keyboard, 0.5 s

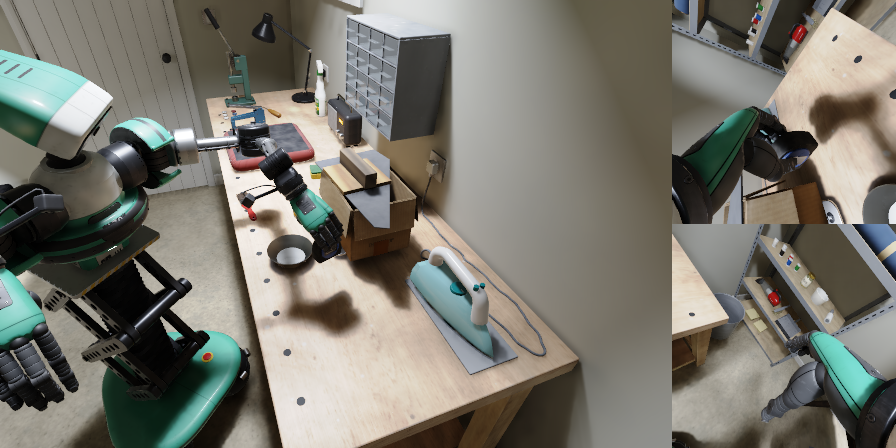R -382 444 281, -1 100 0, 71 0 -71, 96, tips 15 -12 123, 21 106 124, 4 106 125, -13 107 122, -28 104 102. L -29 587 691, 36 91 19, -48 1 88, 26, tips 17 -27 124, 21 -69 125, 4 -67 125, -12 -65 122, -27 -66 109. Camera 749, 0 61 79, 100 0 0

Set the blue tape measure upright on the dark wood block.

L> a7 r99 w16 q19 x14 thumb -1 0 0
